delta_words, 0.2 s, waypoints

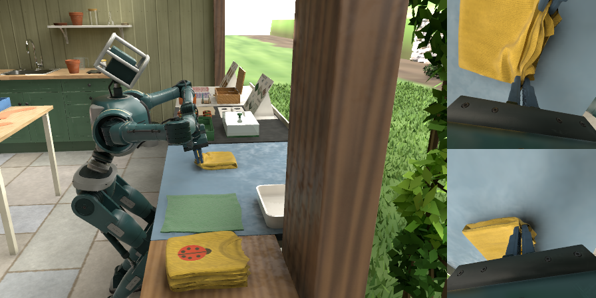R -112 607 1581, 18 97 16, -97 20 -10, 5. L -125 605 1716, 23 97 -10, -96 22 -17, 6. Base. Camera 1454, 0 33 94, 100 1 0

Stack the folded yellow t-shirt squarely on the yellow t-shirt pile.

R right 3 up 18 tipleft 1 close 5 L right 2 up 18 tipleft 1 close 2 B500500500
